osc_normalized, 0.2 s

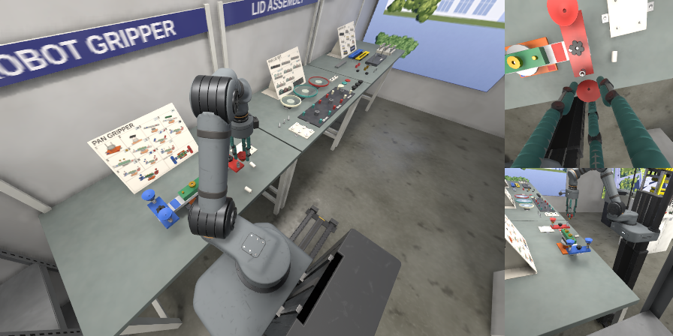R 423 -274 194, 0 0 -100, 53 -85 0, 46. Base. Camera -7 113 791, 44 -47 -77, -73 -69 0

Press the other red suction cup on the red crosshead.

[0.072, 0.043, -0.023, 0.000, 0.000, 0.000, 0.41, 0.000, 0.000, 0.000]
